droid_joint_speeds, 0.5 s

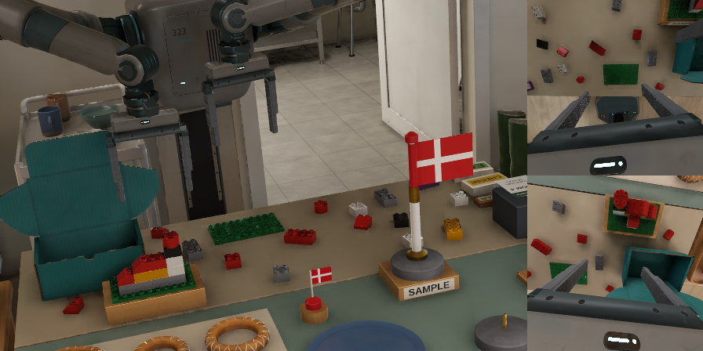R joints 122 40 -130 102 -69 69 -121, 610 -280 183, 0 -1 -100, -17 -98 1, 126. L joints 108 11 -96 102 -73 84 -91, 521 -47 228, 0 0 -100, 0 -100 0, 123. Torso joints 671. Base. Camera 2251 -619 832, -88 31 -36, 37 92 -10

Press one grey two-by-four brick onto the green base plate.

[-0.38, -0.07, 0.19, 0.23, -0.39, -0.12, 0.33, 0.61, -0.09, 0.39, -0.09, 0.25, -0.15, -0.04, -0.19, 0.38, 0.000, 0.000, 0.000, 0.000]
